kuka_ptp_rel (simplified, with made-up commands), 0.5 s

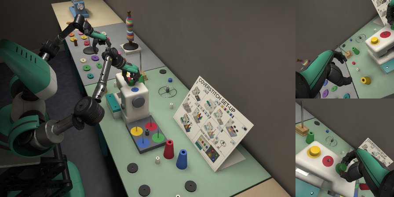R joints 140 20 -93 79 84 -83 60, 639 -14 250, 1 0 -100, 100 0 1, 21, tips 15 27 124, 24 64 126, 6 63 125, -10 43 56, -22 42 51. L joints 134 58 -69 98 84 -101 38, 558 265 315, -1 1 -100, -100 0 1, 56, tips 15 -11 125, 24 -82 126, 7 -83 126, -10 -40 66, -22 -39 60. Torso joints 88. Base. Camera 288 -1046 1008, 31 71 -63, 92 -40 0

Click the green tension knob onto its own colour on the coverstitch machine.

R: PTP_REL {A1 0.15, A2 0.00, A3 0.18, A4 -0.05, A5 0.10, A6 -0.24, A7 -0.09}
R: GRIP(24.4)
R: SET_thumb({thumb_x -2.0, thumb_y -18.9, thumb_z 5.0})
R: SET_index({index_x 1.8, index_y 12.4, index_z 3.0})
R: SET_middle({middle_x 0.1, middle_y 8.5, middle_z 2.5})
L: GRIP(56.5)
